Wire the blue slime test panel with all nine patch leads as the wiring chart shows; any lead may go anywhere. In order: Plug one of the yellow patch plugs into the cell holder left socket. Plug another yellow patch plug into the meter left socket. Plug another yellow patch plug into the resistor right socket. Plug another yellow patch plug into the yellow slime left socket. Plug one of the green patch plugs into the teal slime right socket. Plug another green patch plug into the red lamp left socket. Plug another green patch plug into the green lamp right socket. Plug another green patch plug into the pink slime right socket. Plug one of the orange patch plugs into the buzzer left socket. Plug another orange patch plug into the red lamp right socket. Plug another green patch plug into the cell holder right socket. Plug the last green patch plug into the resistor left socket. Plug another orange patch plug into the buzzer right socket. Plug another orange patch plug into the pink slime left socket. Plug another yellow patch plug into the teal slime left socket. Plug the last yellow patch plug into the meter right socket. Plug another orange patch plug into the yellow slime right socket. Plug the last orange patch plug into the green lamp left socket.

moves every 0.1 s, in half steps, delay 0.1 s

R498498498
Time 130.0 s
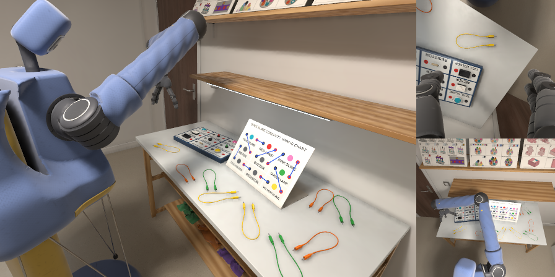C525 R435602602500600500414500552153t500408677i515590678m485590678e485492507

R498496498
R496488500e498496504
R496478500e498484504
R496470498e500474504
R496462498e500468504
R498454498e500464504
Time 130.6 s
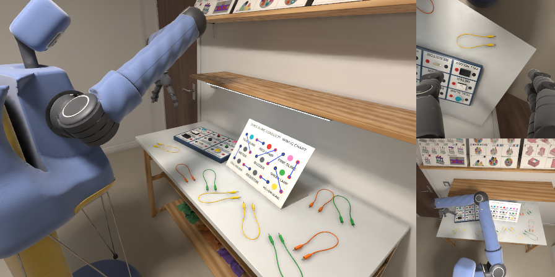C525 R434597602500600500414500552153t500408677i515590678m485590678e484486507

R498446498e498458502
R498444498e498458502
R496450500e498460504
R496454500e498462504
R496458500e498464504
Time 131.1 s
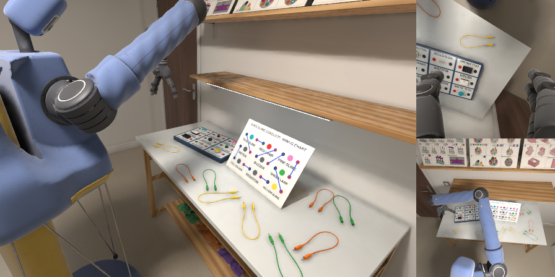C525 R435585602500600500414500552153t500408677i515590678m485590678e484476506

R496458498e498464504
R496458498e500464504
R498456498e500462504
R498454498e500462504
R496454498e500462504
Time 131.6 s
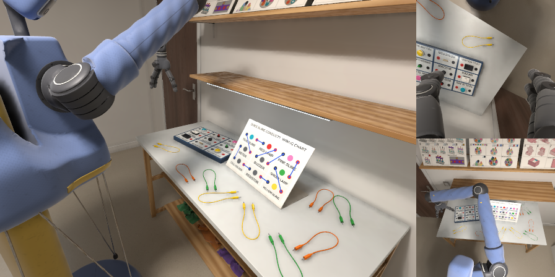C525 R435573602500600500414500552153t500408677i515590678m485590678e484462506

R496454498e498462504
R496458500e498464504
R496460500e499466506
R498458498e500464504
R498454498e500462504
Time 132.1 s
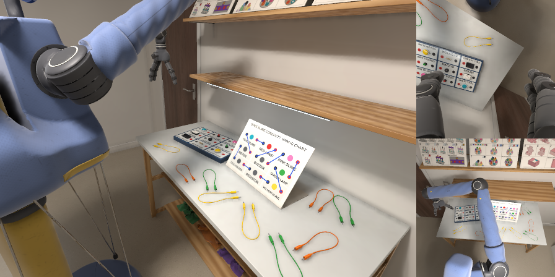C525 R435563603500600500414500552153t500408677i515590678m485590678e484454506

R496454498e500462504
R496454498e498462504
R496456498e498464504
R496458498e498466504
R496462500e501468506
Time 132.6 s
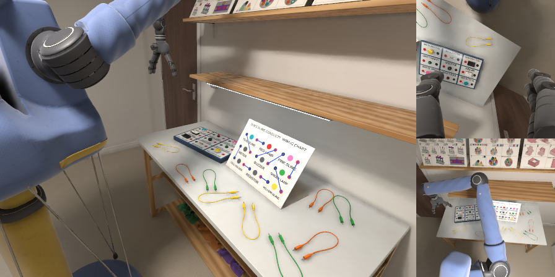C525 R435550602500600500414500552153t500408677i515590678m485590678e484440506

R496458500e501464506
R496456498e500462504
R496458498e500464504
R498468498e501470506
R498476498e501480506
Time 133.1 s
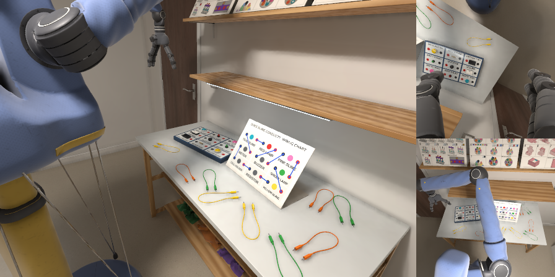C525 R435541603500600500414500552153t500408677i515590678m485590678e484431506

R496488498e501492506
hold
hold
hold
hold
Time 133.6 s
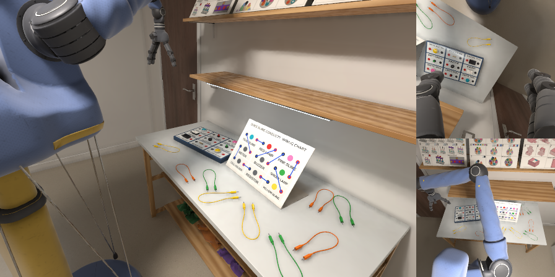C525 R435538603500600500414500552153t500408677i515590678m485590678e485428507

hold
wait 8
R489504495500494500500t500504500i500496500m500496500
R483514492500486500500t500512500i500488500m500488500
R479538490500476500500
R479562492500466500500t500510499i500490499m500490499
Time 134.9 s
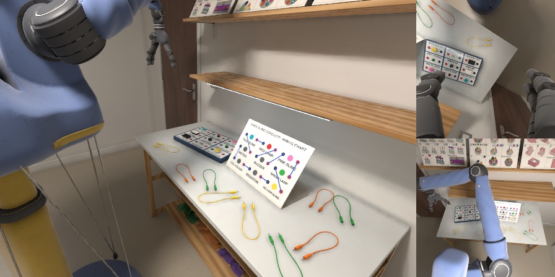C525 R433541602500600500411500545144t500416677i515582679m485582679e485429508

R481588494500456500500t500508499i500490499m500490499e499538526
R487608495500450500500t500507500i500489500m500489500e500546530
R491618495502448500500t500506500i500488500m500488500e502554532
R494620497502446500500t500506500i500487500m500487500e502558532
R494622497502446500500t500507500i500488500m500488500e500562534
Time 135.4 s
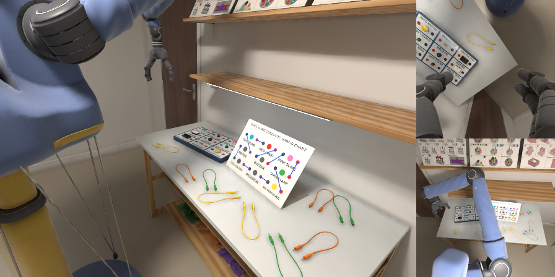C525 R430568601501600500400501503116t500428677i515566678m485566678e484441516

R496624497502446500500t500508500i500488500m500488500e496564537
R496622497502446502500t500508500i500488500m500488500e492562535
R496622497502446502500t500509500i500488497m500488497
R496622497502446500500t500509500i500488492m500488492
R496622498502446500500t500510500i500487486m500487486e480572539
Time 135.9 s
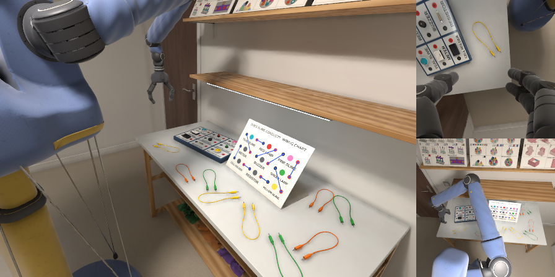C525 R429602600500600499411500454085t500440677i515547676m485547676e481457525

R494622499502446500500t500510500i500488485m500488485e476570537
R492618497502448500500t500510497i500489490m500489490e499600528
R485610494502456500500t500512490i500490495m500490495e518622518
R481600490502464500500t500512485i500491498m500491498e520624512
R470584485502470500500t500512485i500494499m500494499e509602509
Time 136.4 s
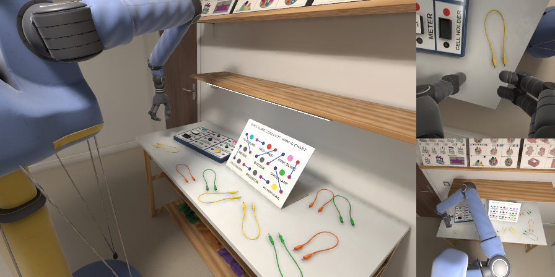C525 R427634600500600499441499419050t500457671i515529660m485529660e481483532

R462572482502478500500t500510491i500495500m500495500
R460560483502484500500t500508496i500495500m500495500
R464546486502488500500t500506499
R475532489t500505500i500498500m500498500
R483518492502496500500t500506500
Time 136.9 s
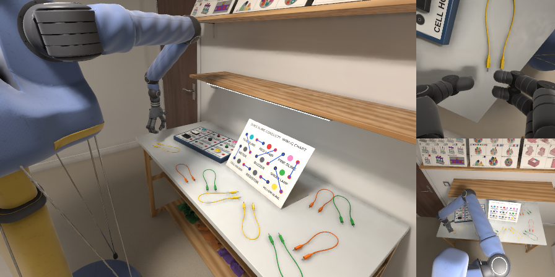C525 R419651596500600500456500410030t500470659i515522660m485522660e478495535

R491508495t500503499i500499499m500499499
R496502497t500507497i500495498m500495498
Rt500501500i500499500m500499500
Rt500505498i500496499m500496499
Rt500500501i500503501m500503501
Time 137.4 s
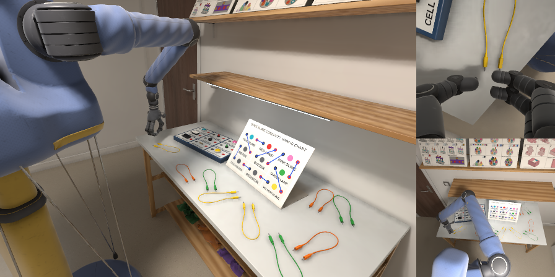C525 R418654595500600500458500409018t500478657i515518659m485518659e477497536

Rt500501501
R496496500t500499502i500503501m500503501
hold
R496496498
R496496498
hold
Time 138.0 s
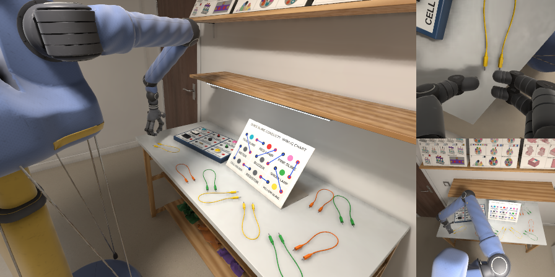C525 R417653595500600500458500409021t500477659i515521660m485521660e477497536

hold
R504510498
R511524495e513538494
R519540492498502500500e523562487
R525550489e517560490
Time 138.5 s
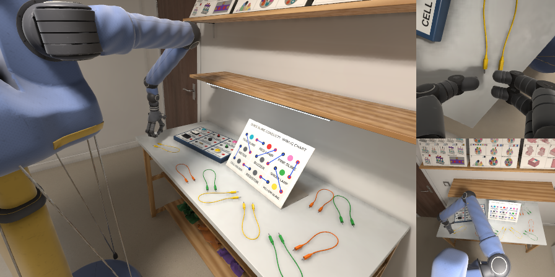C525 R419658594500600500457500410021t500477659i515521660m485521660e480504534

R523554489e509552493
R515546492e503540496
R507532495
R500518496
R496506498
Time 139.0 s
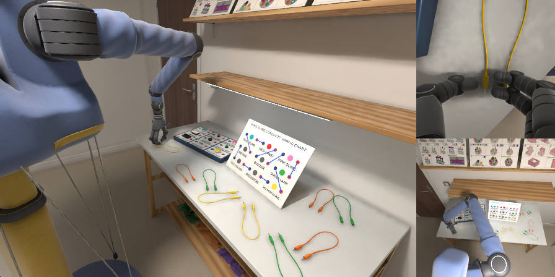C525 R424669593500600499457499410021t500477659i515521660m485521660e481512533

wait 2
R498498500
R498502500
R498504500
R500502504
R503500508
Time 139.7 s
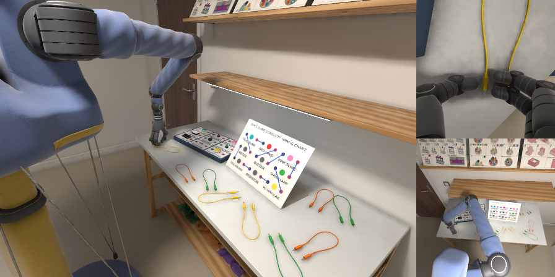C525 R424670593500600500457499410021t500477659i515521660m485521660e481513533

R503500510
R501500510
R501500510e502516496
R503500510e505522493
R505500509e505522493
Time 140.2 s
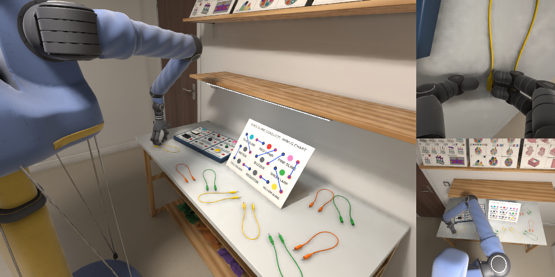C525 R425671596500600500457499410021t500477659i515521660m485521660e481516532

R503500508e500520498
R501498510e496514500
R503498510e496510500
R503498510
hold
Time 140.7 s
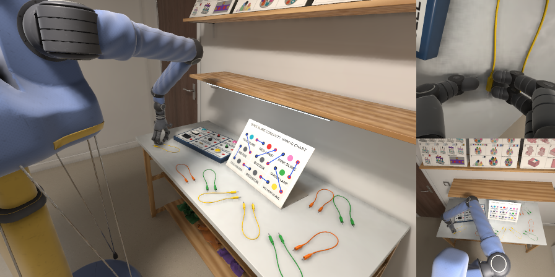C525 R427671598500600499457499410021t500477659i515521660m485521660e481518532

R498498502
hold
hold
R498498498
R498500498
R498504498502502498500
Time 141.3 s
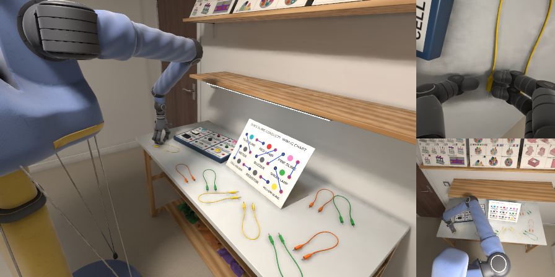C525 R427671599500600500457500410021t500477659i515521660m485521660e481518532

R498506498
R498508498
R498508498
R498496498
hold
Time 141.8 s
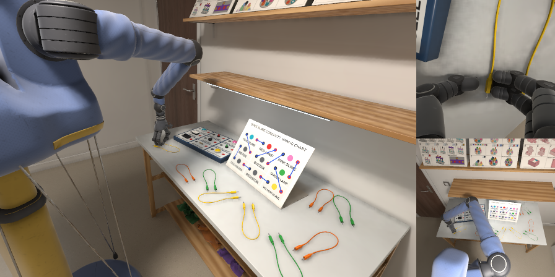C525 R427672599501600500456501410021t500477658i515521660m485521660e480519532

R498498500
hold
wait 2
Rt500506500i500495500m500495500
hold
hold
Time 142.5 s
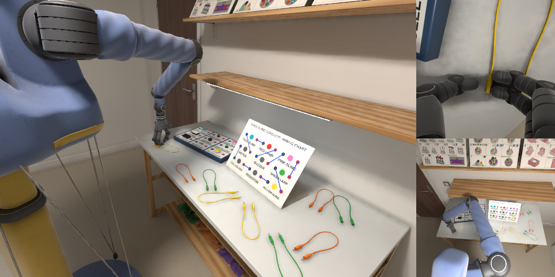C525 R427672599501600500456501410017t500480659i515519660m485519660e480519532

Rt500503500i500495500m500495500
Rt500503500i500495500m500495500
hold
Rt500503500i500495500m500495500
Rt500499500i500499500m500499500
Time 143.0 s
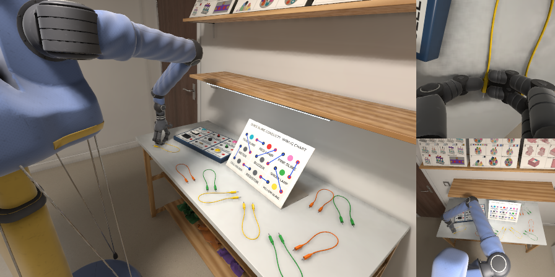C525 R427672599501600500456501410005t500485659i515512660m485513660e480519532

R498500498t500501499i500499499m500499499
Rt500502498
R498500500t500504498i500498499m500498499
hold
Rt500503499
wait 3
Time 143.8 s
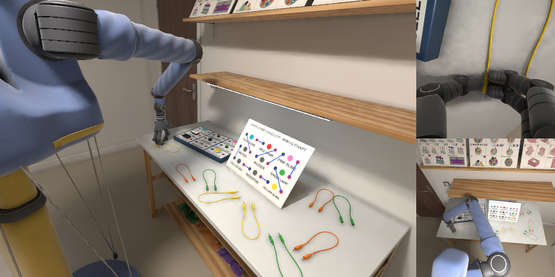C525 R427673599501600500456500410004t500485658i515512660m485512660e480519532

R498492498
R498486498500498500500
R500474498502494500500i500497499m500497499
R504464498504490500500t500503499
R513454494506478501500i500497499m500497499e531468486
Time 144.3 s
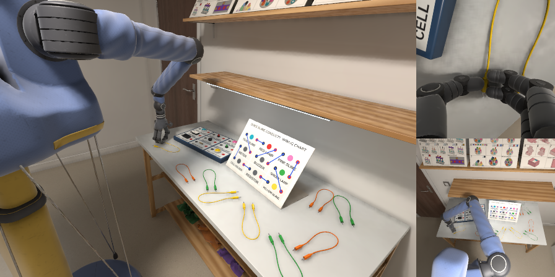C525 R427668599501600502460502408003t500486658i515511660m485511660e483515531

R523450491508464501500t500504498m500496499e549474472
R533450488512450499500t500505497i500496498m500496498e560470463
R539452489516442498500e563470458
R541454487518436496500m500496498e567472452
R543454487519436494500e566468448
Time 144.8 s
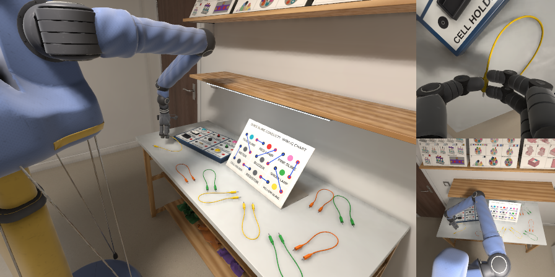C525 R437655596499599514506514401002t500486658i515511660m485511660e498506521

R541456487521436491500e570478441
R539458491521436487500
R536462500524438485500e553478451
R530462517528442485500
R522476532534444480500e547516452
